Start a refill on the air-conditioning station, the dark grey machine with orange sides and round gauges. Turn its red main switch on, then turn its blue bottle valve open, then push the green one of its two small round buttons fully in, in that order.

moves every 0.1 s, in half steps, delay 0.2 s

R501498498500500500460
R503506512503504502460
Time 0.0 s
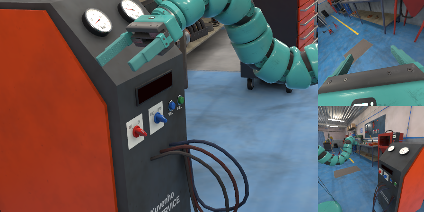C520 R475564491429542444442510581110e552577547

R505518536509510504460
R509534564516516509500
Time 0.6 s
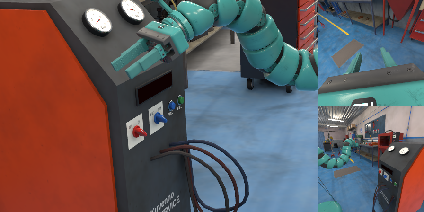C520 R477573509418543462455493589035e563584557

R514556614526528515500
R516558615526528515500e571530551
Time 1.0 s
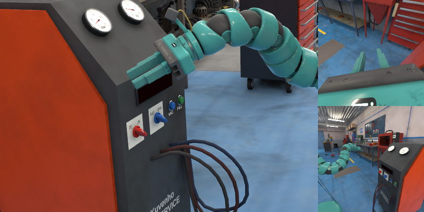C520 R480586534408538488476471593033e578591568

R519556614528528513500
R517552613526528515500
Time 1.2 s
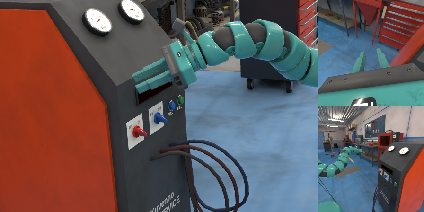C520 R481593547406534501487461591033e585594572

R519554614528530516500
R519552614528530516500
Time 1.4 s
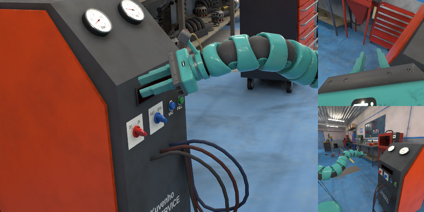C520 R483598559405528514498452588033e591599574

R522554617526530515500
R521550611526528515500
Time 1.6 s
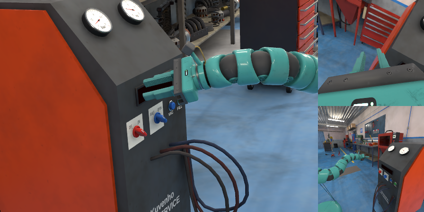C520 R485604572406520526510443582033e596605574

R520548606526526515500e523560480
R519542592522524511500
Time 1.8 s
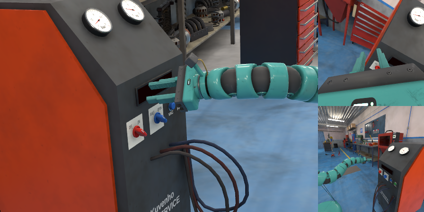C520 R487609584408512537522437574033e600611572

R515532569518518509500
R510518543511512506500
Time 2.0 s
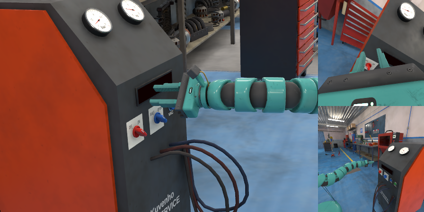C520 R489615594411505545530432566033e601617571

R504508515
R502498501502502501500
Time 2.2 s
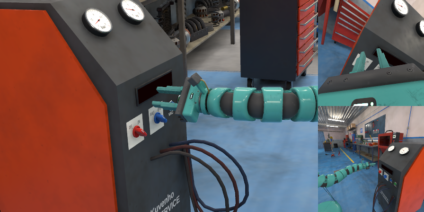C520 R490617599413501549535429562033e602620569

hold
R500498497
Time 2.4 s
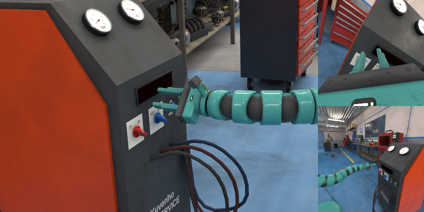C520 R490617600413500550535429561033e602620569

hold
hold
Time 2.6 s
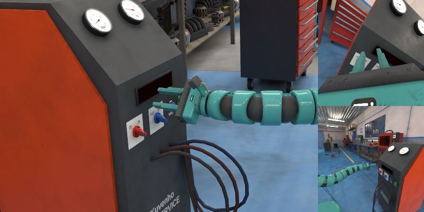C520 R490617600414500550535429561033e601620569

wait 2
R502496497
R502494497
R501496496
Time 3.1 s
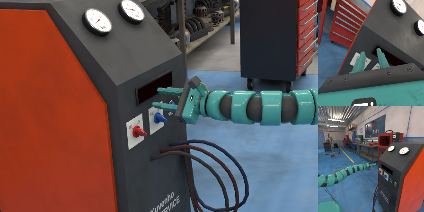C520 R490617600414500550536429561033e601620569

hold
hold
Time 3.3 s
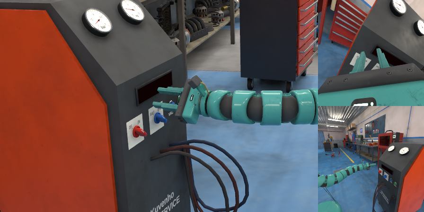C520 R490617600414500550536429561033e601620569

hold
R501506498e500508500
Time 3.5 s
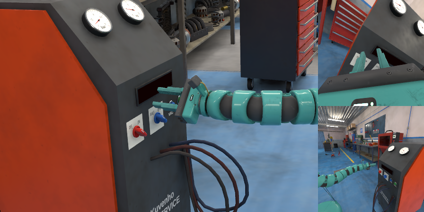C520 R490617599414500550536429561033e601620569

R501520498e500522500
R501536498e500536500
R501546498e501544498
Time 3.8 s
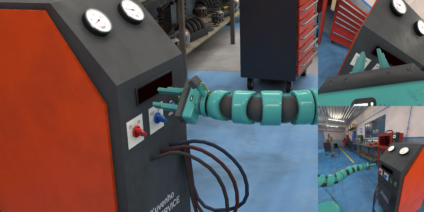C520 R490618599414500550536429561033e601622569

R501550498e500546497
R501544498e498542499
